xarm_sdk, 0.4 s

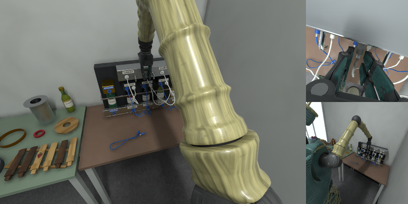R 777 -597 341, 5 -3 -100, -43 -90 1, 24. Base. Head -42 37. Camera 114 -59 762, 59 -53 -60, -67 -74 0
arm.set_servo_cartesian([777.0, -596.7, 341.3, 179.5, -3.2, -25.5])
arm.set_gripper_position(180)
base.move(0.0, 0.0, 0.0)
head.move(-42.1, 37.0)

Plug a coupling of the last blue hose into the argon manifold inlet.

arm.set_servo_cartesian([742.6, -579.8, 357.1, 179.5, -3.1, -25.5])
head.move(-41.9, 37.0)
